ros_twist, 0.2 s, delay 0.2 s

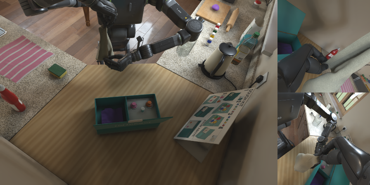R 373 -127 453, 0 0 -100, -17 99 0, 0, tips 16 43 125, 27 48 125, 8 52 127, -10 43 56, -22 42 51. L 395 -138 247, -40 -90 -18, -92 40 0, 0, tips 14 -37 125, 23 -49 125, 6 -47 125, -10 -40 63, -21 -39 56. Base. Camera 1045 -199 988, -49 22 -85, 22 97 12

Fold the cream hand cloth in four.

right_twist: {linear: {x: 0.000, y: 0.000, z: 0.000}, angular: {x: 0.00, y: 0.00, z: 0.00}}
right_gripper: {position: 0.000}
right_thumb: {thumb_x: 0.000, thumb_y: 0.000, thumb_z: 0.000}
right_index: {index_x: 0.000, index_y: 0.000, index_z: 0.000}
right_middle: {middle_x: 0.000, middle_y: 0.000, middle_z: 0.000}
right_ring: {ring_x: 0.000, ring_y: 0.000, ring_z: 0.000}
right_little: {little_x: 0.000, little_y: 0.000, little_z: 0.000}
left_twist: {linear: {x: 0.000, y: 0.000, z: 0.000}, angular: {x: 0.00, y: 0.00, z: 0.00}}
left_gripper: {position: 0.000}
left_thumb: {thumb_x: 0.000, thumb_y: 0.000, thumb_z: 0.000}
left_index: {index_x: 0.000, index_y: 0.000, index_z: 0.000}
left_middle: {middle_x: 0.000, middle_y: 0.000, middle_z: 0.000}
left_ring: {ring_x: 0.000, ring_y: 0.000, ring_z: -0.005}
left_little: {little_x: 0.000, little_y: 0.000, little_z: -0.006}
cmd_vel: {linear: {x: 0.000, y: 0.000}, angular: {z: 0.00}}
